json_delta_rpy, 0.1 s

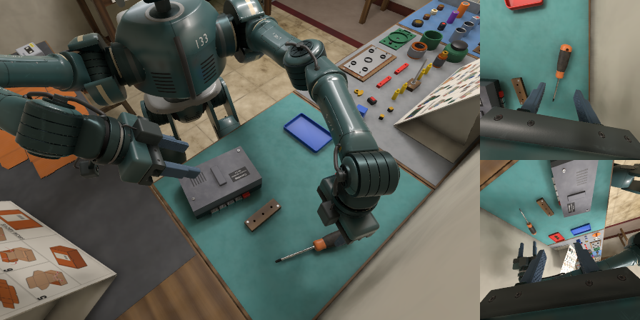R 457 -80 281, 0 68 -74, -100 -4 -4, 55. L 639 148 138, 0 -1 -100, 100 -7 0, 55. Base. Camera 756 -77 676, -53 18 -83, 39 92 -5

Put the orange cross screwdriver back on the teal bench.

{"left": {"position": {"x": 0.2, "y": -0.2, "z": 0.3}}}
